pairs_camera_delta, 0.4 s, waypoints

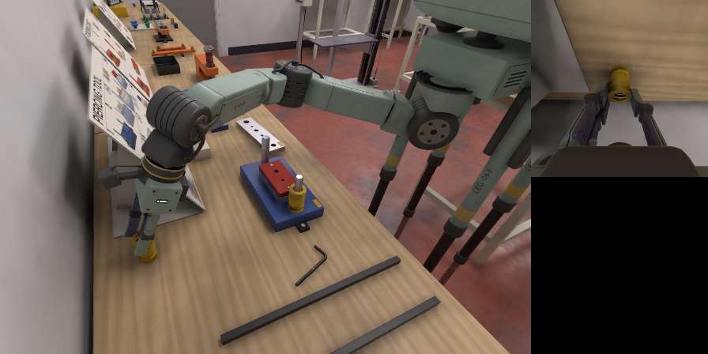R -227 109 516, -42 80 42, 43 59 -69, 33. Base. Camera 477, 3 -77 -64

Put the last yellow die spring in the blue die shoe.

position x=+14 y=-16 z=-13 rotation rx=+0.0 ry=+0.4 rz=+0.3 grip=-11 | base forward=+0 left=+0 turn_left=+0.0
